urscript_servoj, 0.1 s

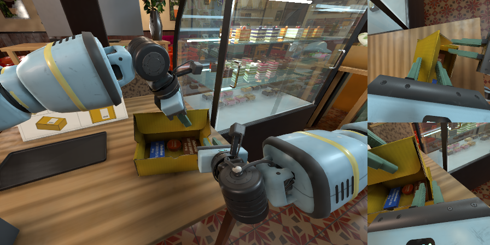R joints 136 34 -110 132 16 -91 108, 566 -118 105, 95 0 -32, 0 -100 0, 18. L joints 139 14 -87 80 95 -69 -23, 616 -47 167, 29 -40 -87, -95 -6 -29, 36. Torso joints 263. Base. Camera 245 -8 402, 82 -7 -56, -9 -100 0
servoj([2.3688, 0.5924, -1.9226, 2.3070, 0.2818, -1.5948, 1.8805]) # right
rq_move(213) # right
servoj([2.4336, 0.2441, -1.5251, 1.3880, 1.6634, -1.2034, -0.3968]) # left
rq_move(172) # left
set_torso([0.263])
set_base([0.000, 0.000, 0.0000])

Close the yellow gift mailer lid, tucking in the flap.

servoj([2.3736, 0.6378, -1.9010, 2.3160, 0.3418, -1.5948, 1.8645]) # right
servoj([2.4425, 0.2800, -1.5669, 1.5209, 1.5403, -1.1364, -0.2896]) # left
rq_move(174) # left
